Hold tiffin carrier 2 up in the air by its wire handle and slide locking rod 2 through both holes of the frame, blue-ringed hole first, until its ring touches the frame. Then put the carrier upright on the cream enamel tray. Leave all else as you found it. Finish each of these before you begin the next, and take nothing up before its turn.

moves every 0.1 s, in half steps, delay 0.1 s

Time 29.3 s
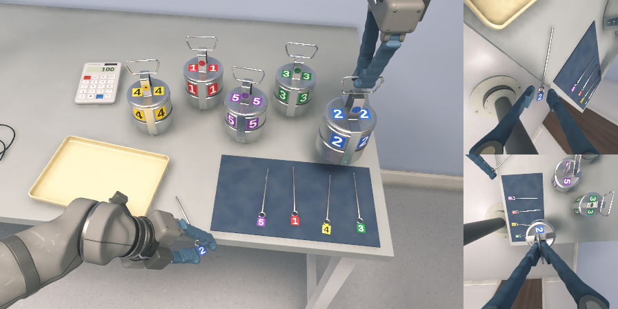C551 R554605375500600500500500600000e626546333 L486670331554580526572440535028e404581255

hold
L500500500500500498472
hold
hold
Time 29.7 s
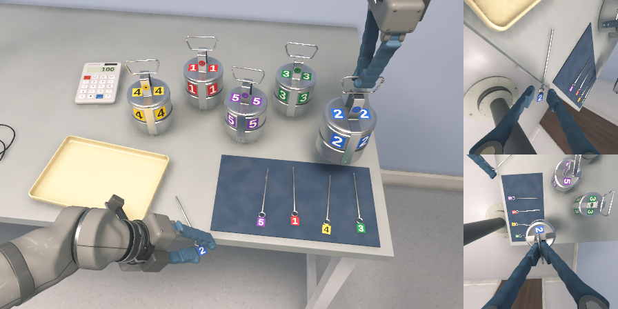C551 R554605375500600500500500600000e626546333 L486670331558577529569436534028e404581253

hold
hold
hold
hold
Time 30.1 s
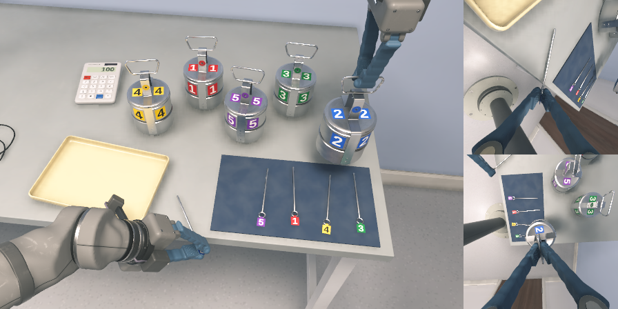C551 R554605375500600500500500600000e626546333 L486670331558577528569436534001e404581253

hold
L500486500
L502470500
L512446500500502498500
L531428496500506498500
L555416495503514496500
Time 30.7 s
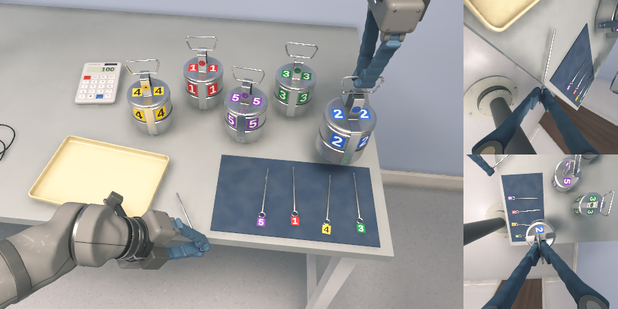C551 R554605375500600500500500600000e626546333 L486666331558577528569436534001e404580253

L580410493503520492500
L600410491503524490500
L612412489503526490500
L618414490503528490500
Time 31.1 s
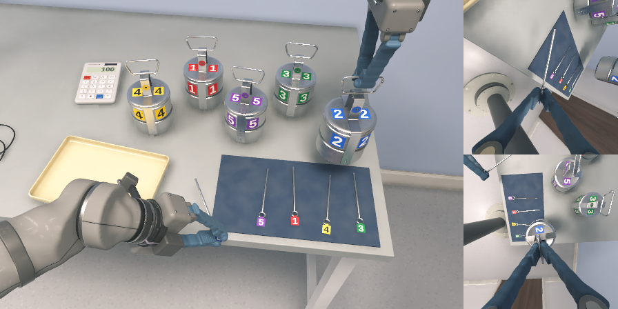C551 R554605375500600500500500600000e626546333 L494655331561575525569434529001e404579255

L621416488506528489500
L620418490506528489500e528514578
L619418488506528489500
L621416488504530488500
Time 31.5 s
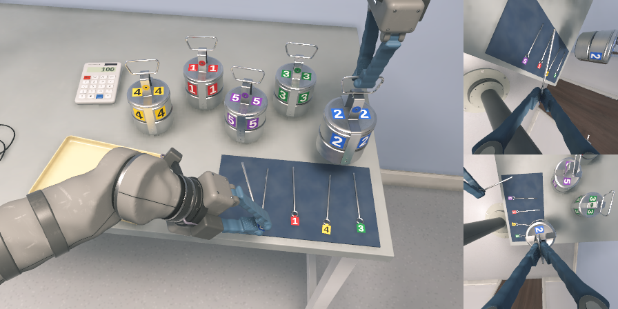C551 R554605375500600500500500600000e626546333 L515640329569571517569429515001e407582265

L621418488504528488500
L622422494503526490500
L621432502503522490500
L615446515503516492500
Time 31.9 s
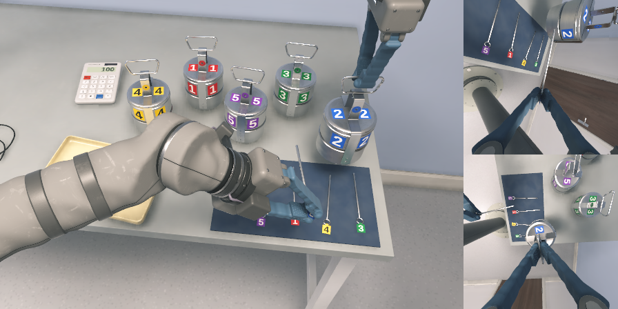C551 R554605375500600500500500600000e626546333 L534627327574567507566425504001e414583280

L607460527503510494500
L586474534
L562484537
L536492531
